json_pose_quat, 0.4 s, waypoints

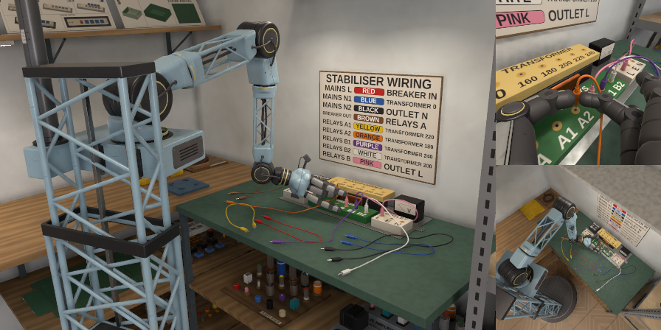R 668 -345 917, 36 -88 -31, -92 -38 1, 3, tips 0 -16 159, 30 95 176, 0 10 160, -30 96 176. Camera -857 -792 1505, 85 45 -29, 45 -89 -5
{"arm": {"position": [0.668, -0.345, 0.917], "rotation": [0.331, 0.674, -0.447, 0.486], "gripper": 0.003, "thumb": [0.000, -0.016, 0.159], "index": [0.030, 0.095, 0.176], "middle": [0.000, 0.010, 0.160], "ring": [-0.030, 0.096, 0.176]}}

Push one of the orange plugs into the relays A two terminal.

{"arm": {"position": [0.668, -0.347, 0.908], "rotation": [0.330, 0.666, -0.448, 0.497], "gripper": 0.000, "thumb": [0.000, 0.000, 0.148], "index": [0.030, 0.095, 0.175], "middle": [0.000, -0.014, 0.143]}}
